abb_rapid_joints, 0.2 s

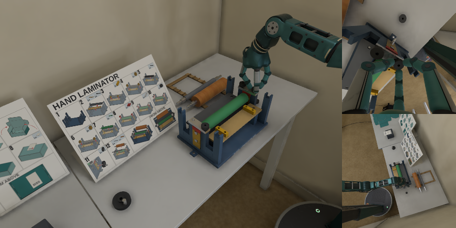R joints 73 28 69 7 -66 166, 230 -468 157, -7 13 -99, -49 86 15, 23, tips 0 -21 152, 17 10 152, -17 10 152. Torso joints 828. Base. Camera 741 139 695, -20 -72 -66, -94 33 -7
MoveAbsJ [73.1,28.2,68.9,7.2,-66.4,166.1], vmax, fine, tool0;
g_MoveTo 23.2;
Set_thumb [0.0,-20.8,152.4];
Set_index [16.8,9.7,151.7];
Set_middle [-16.8,9.7,152.0];
Set_torso [828.0];
Set_base [0.0,0.0,0.0];

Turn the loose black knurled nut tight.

MoveAbsJ [73.9,28.3,69.0,12.4,-68.2,155.8], vmax, fine, tool0;
g_MoveTo 26.2;
Set_thumb [0.0,-22.8,152.4];
Set_index [18.8,10.7,151.7];
Set_middle [-18.8,10.7,152.0];
Set_base [0.1,0.0,0.0];
